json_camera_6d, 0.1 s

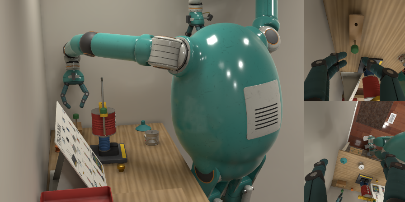R 189 -239 2181, 2 96 28, 49 23 -84, 126, tips 0 -75 146, 12 74 147, -12 74 147. L -325 16 2141, 7 100 -6, 99 -6 16, 36, tips 0 27 145, 12 -26 147, -12 -26 147. Base. Camera 745, -2 -96 -27
{"right": {"position": [0.189, -0.239, 2.181], "rotation": [0.873, -0.155, 0.463, 0.487, 0.230, -0.842], "gripper": 0.126, "thumb": [0.000, -0.075, 0.146], "index": [0.012, 0.074, 0.147], "middle": [-0.012, 0.074, 0.147]}, "left": {"position": [-0.325, 0.016, 2.141], "rotation": [-0.158, 0.067, 0.985, 0.985, -0.060, 0.162], "gripper": 0.036, "thumb": [0.000, 0.027, 0.145], "index": [0.012, -0.026, 0.147], "middle": [-0.012, -0.026, 0.147]}, "base": [0.000, 0.000, 0.000]}

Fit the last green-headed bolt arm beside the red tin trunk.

{"right": {"position": [0.189, -0.239, 2.181], "rotation": [0.873, -0.155, 0.463, 0.487, 0.230, -0.842], "gripper": 0.126, "thumb": [0.000, -0.075, 0.146], "index": [0.012, 0.074, 0.147], "middle": [-0.012, 0.074, 0.147]}, "left": {"position": [-0.324, 0.035, 2.146], "rotation": [-0.159, 0.073, 0.985, 0.985, -0.053, 0.163], "gripper": 0.036, "thumb": [0.000, 0.027, 0.145], "index": [0.012, -0.026, 0.146], "middle": [-0.012, -0.026, 0.147]}, "base": [0.000, 0.000, 0.000]}
